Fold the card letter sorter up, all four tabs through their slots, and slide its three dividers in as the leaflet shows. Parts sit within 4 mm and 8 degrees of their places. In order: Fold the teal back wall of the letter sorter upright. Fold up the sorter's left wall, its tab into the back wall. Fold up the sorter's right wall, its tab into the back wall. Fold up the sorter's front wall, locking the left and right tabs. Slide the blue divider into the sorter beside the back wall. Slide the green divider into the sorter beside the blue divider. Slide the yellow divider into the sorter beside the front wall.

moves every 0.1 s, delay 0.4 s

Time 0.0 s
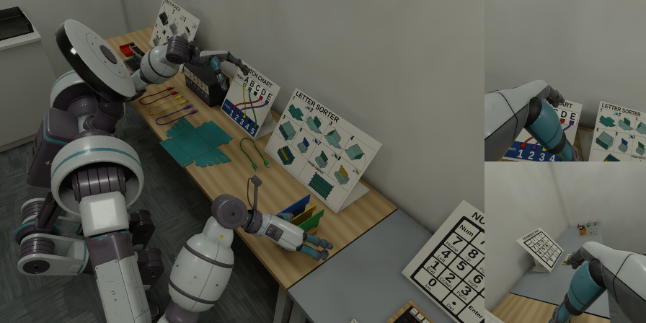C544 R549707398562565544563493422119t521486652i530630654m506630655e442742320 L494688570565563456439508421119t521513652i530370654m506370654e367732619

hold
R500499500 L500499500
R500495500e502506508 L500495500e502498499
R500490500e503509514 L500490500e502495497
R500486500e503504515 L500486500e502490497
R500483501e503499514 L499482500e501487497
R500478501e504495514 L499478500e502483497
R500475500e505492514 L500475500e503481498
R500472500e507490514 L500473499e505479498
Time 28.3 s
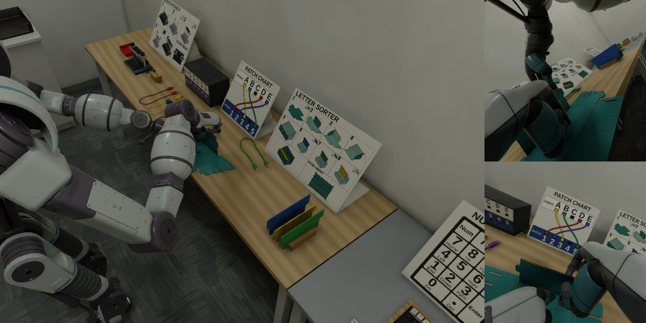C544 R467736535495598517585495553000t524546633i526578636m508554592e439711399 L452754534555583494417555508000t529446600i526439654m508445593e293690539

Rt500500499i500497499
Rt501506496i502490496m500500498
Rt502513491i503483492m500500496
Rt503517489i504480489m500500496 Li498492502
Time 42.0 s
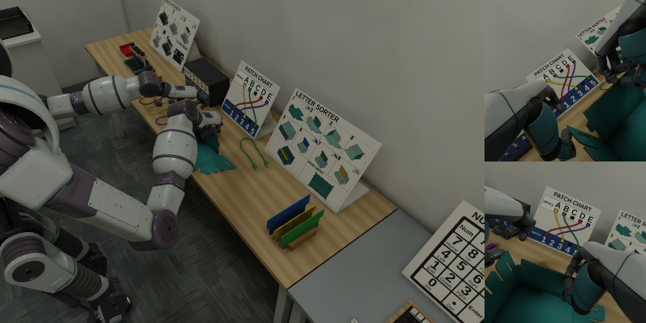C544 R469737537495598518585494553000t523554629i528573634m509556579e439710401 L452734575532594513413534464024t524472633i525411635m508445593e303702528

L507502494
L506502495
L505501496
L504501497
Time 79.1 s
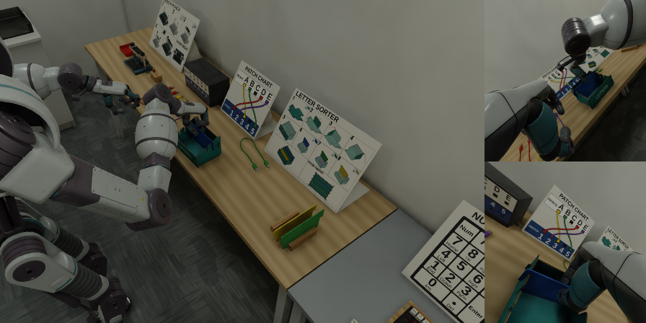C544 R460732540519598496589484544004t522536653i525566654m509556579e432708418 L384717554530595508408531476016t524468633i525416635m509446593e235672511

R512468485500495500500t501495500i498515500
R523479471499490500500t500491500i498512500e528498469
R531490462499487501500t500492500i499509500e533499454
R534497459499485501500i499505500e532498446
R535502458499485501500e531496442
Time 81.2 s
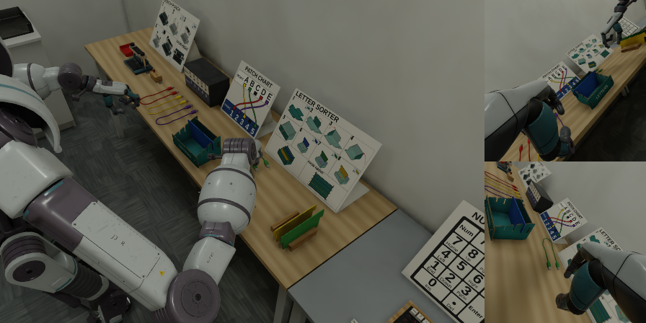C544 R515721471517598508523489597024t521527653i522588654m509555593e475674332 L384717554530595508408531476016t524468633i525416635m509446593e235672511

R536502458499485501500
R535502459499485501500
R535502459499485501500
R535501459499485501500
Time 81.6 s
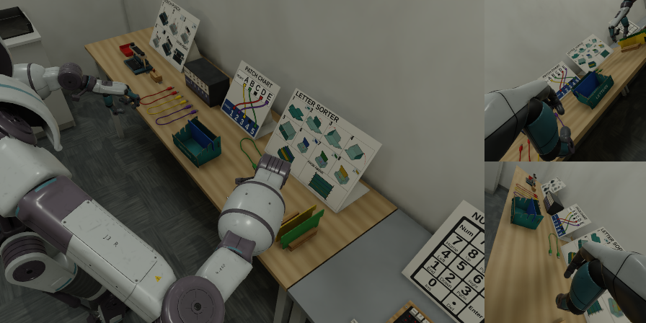C544 R530721453515598510500490599024t521527653i522588654m509555593e478659320 L384717554530595508408531476016t524468633i525416635m509446593e235672511

R533502461499486501500
R527502468499489501500
R520501477498492501500
R511501487498495500500
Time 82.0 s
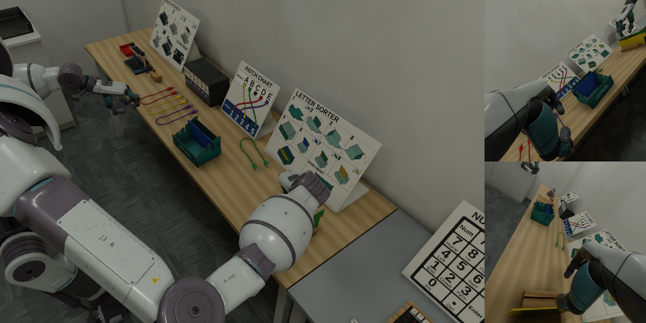C544 R542721438512599512480491598024t521527653i522588654m509555593e479656318 L384717554530595508408531476016t524468633i525416635m509446593e235672511

hold
hold
hold
hold
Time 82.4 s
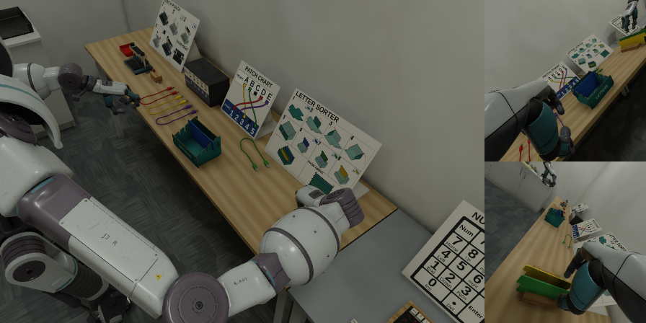C544 R555722422508599514462490592024t521527653i522588654m509555593e481656322 L384717554530595508408531476016t524468633i525416635m509446593e235672511

hold
R501500500
R501500500
R501500500
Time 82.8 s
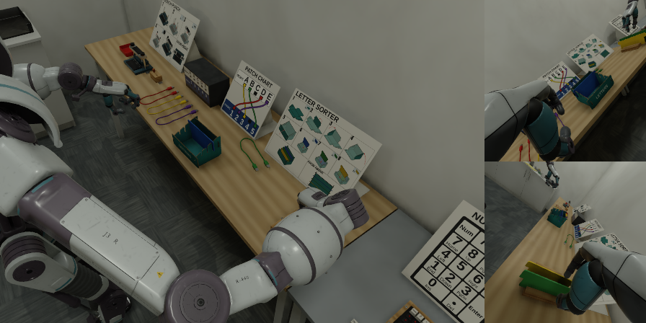C544 R556722420508599513459492591024t521527653i522588654m509555593e481656323 L384717554530595508408531476016t524468633i525416635m509446593e235672511

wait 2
R495512507t500502500i500499500
R490522512t500505500i500496500
R491526510e498510506
R497521505t500504500i501496500e499506505
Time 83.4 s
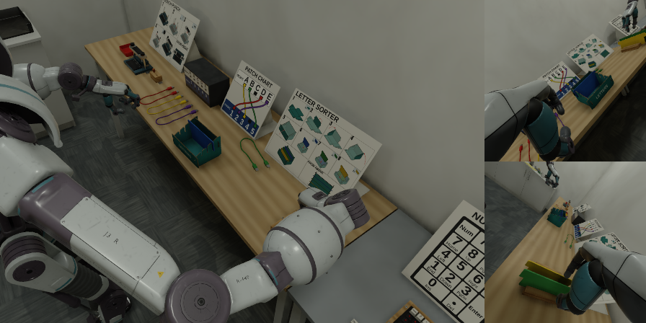C544 R557722420508599513460492591024t521527653i522588654m509555593e481656323 L384717554530595508408531476016t524468633i525416635m509446593e235672511

R499512501t500503500i501496500
R499505500t500503500i501496500
Rt500503500i500496500
Rt500503500i500496500
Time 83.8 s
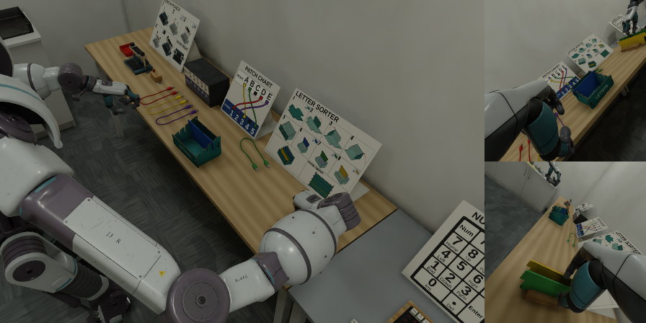C544 R554730424508599513460492591017t522532653i523585655m509555593e481659325 L384717554530595508408531476016t524468633i525416635m509446593e235672511

Rt500503500i500496500
Rt499503500i500496500
Rt499503500i500496500
Rt500504500i501496500
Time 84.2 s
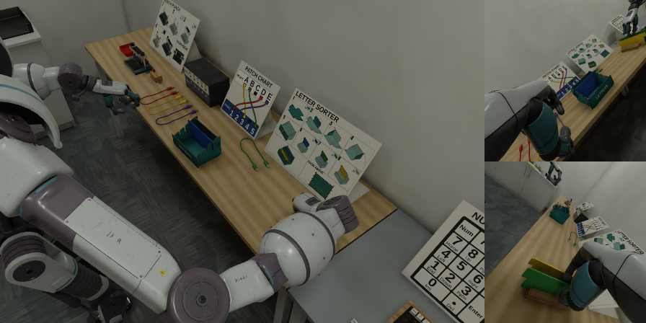C544 R554733424508599513460492591012t522535653i523580655m509555593e480660326 L384717554530595508408531476016t524468633i525416635m509446593e235672511

Rt500504500i500496500
Rt500504500i500496500
Rt500504500i500496500
Rt500504500i501496500
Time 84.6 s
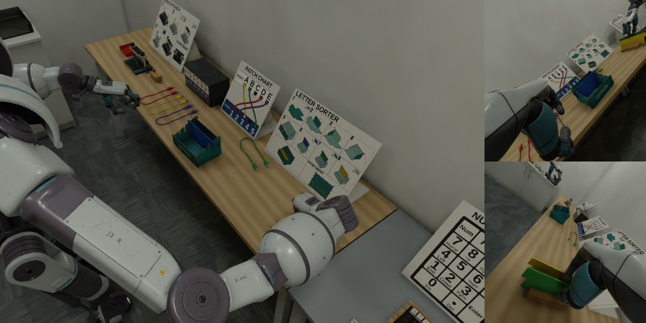C544 R554733424508599513460492591005t521539653i524575655m509555593e480660326 L384717554530595508408531476016t524468633i525416635m509446593e235672511

Rt500504500i501496500
Rt500504500i501496500
Rt500504500i500496500
Rt500502499i500498499
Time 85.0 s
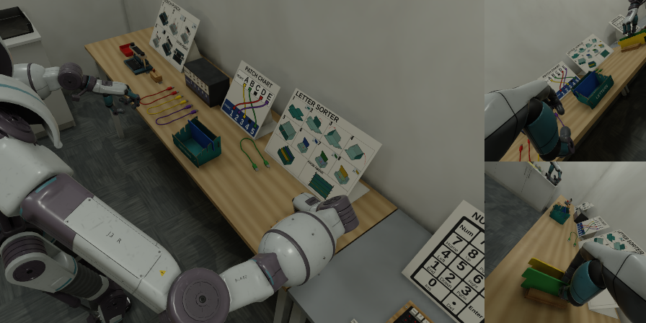C544 R554733424508599513460492591000t521544653i524570655m509555593e480660326 L384717554530595508408531476016t524468633i525416635m509446593e235672511

Rt501506498i501493497m500500497
Rt501510496i502489495m500499496
Rt501510496m500500496
Rt501510497m500500496
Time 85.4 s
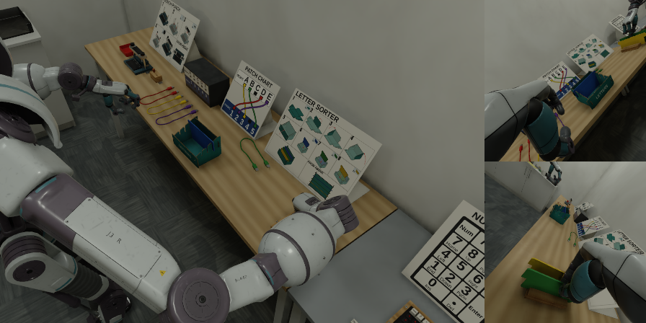C544 R554733424508599513460492591000t521547654i525567656m509555593e480660326 L384717554530595508408531476016t524468633i525416635m509446593e235672511

Rm500500496
R499499500m500500496
Rm500500496
hold
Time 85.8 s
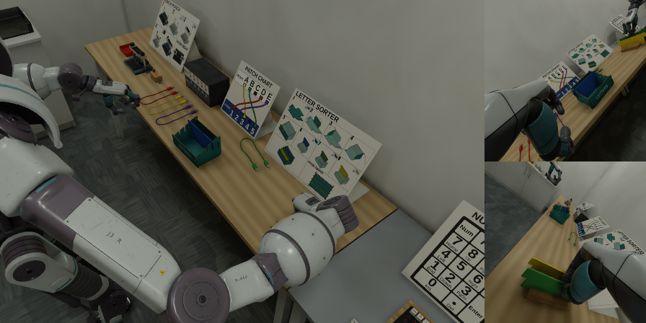C544 R554733424508599513460492591000t521548652i525566654m509554588e480660326 L384717554530595508408531476016t524468633i525416635m509446593e235672511

Rm500500496
hold
R500494501
R500483500m500501498
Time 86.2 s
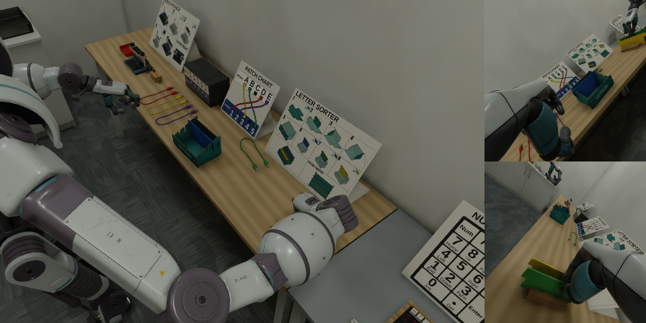C544 R554732424508599513460492591000t521548653i525566654m509554583e480660326 L384717554530595508408531476016t524468633i525416635m509446593e235672511

R501469500
R500457499
R495452504500501501500
R488454512500504501500
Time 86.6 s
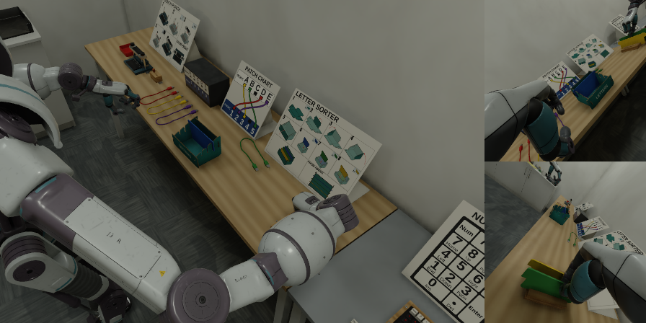C544 R554731424508599513460492591000t521548653i525566654m509555580e480660325 L384717554530595508408531476016t524468633i525416635m509446593e235672511

R479466523500509501500e500484487
R471482533500513500500
R465494539501515500500
R462499540501516500500
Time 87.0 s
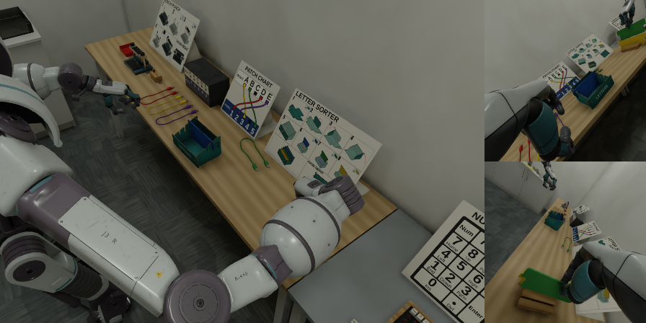C544 R552712426508599512461492592000t521548653i525566654m509556578e482653321 L384717554530595508408531476016t524468633i525416635m509446593e235672511

R462499540501516500500
R462500541501516500500
R463501541501516500500
R462501541501516500500
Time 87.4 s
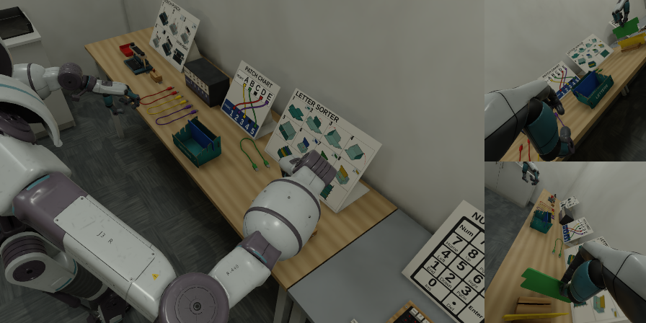C544 R539705440511599510480492598000t521548653i525566654m509556578e481649317 L384717554530595508408531476016t524468633i525416635m509446593e235672511

R462500541501516500500
R462500541500515500500
R463500541500515499500
R463500541500516499500
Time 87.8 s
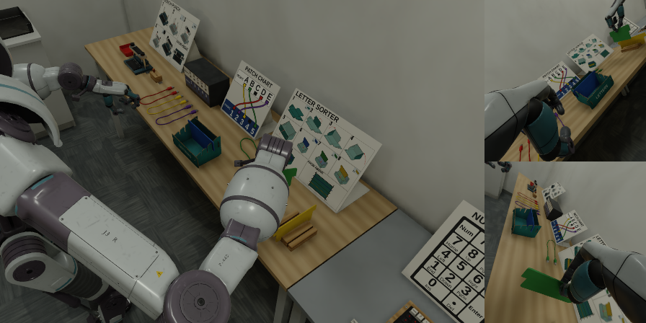C544 R524705457512599507504492600000t521548653i525566654m509556578e481653320 L384717554530595508408531476016t524468633i525416635m509446593e235672511

R463500541500516499500
R462500542500516499500
R462500542499516499500
R463500541499516499500
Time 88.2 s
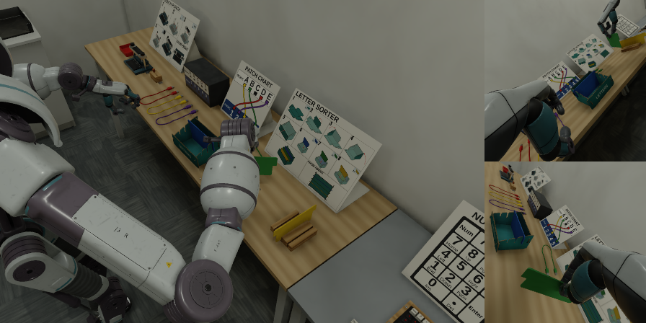C544 R508705475514599505528492596000t521548653i525566654m509556578e481665333 L384717554530595508408531476016t524468633i525416635m509446593e235672511

R462501541499516499500e486527562
R462501541499516499500e484523564
R462501541499516499500e480520566
R462500541499516499500e477517567
